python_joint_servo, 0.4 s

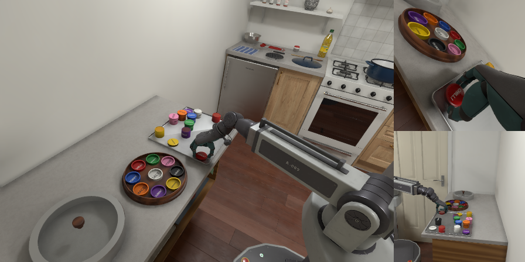R joints 43 88 18 28 -62 -51, 524 -324 879, 0 0 -100, 100 1 0, 53, tips 15 13 122, 24 81 123, 7 80 123, -9 31 79, -18 32 70. Torso joints 601. Camera 508 419 1565, 5 -80 -60, -99 -13 9
arm.servo_j([0.750, 1.528, 0.018, 0.488, -1.081, -0.895])
arm.gripper.move(0.053)
arm.move_thumb(0.015, 0.013, 0.122)
arm.move_index(0.024, 0.081, 0.123)
arm.move_middle(0.007, 0.080, 0.123)
arm.move_ring(-0.009, 0.031, 0.079)
arm.move_little(-0.018, 0.032, 0.070)
torso.move(0.601)

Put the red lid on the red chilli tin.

arm.gripper.move(0.035)
arm.move_thumb(0.016, 0.018, 0.122)
arm.move_index(0.024, 0.078, 0.123)
arm.move_middle(0.006, 0.074, 0.122)
arm.move_ring(-0.009, 0.031, 0.078)
arm.move_little(-0.017, 0.032, 0.071)
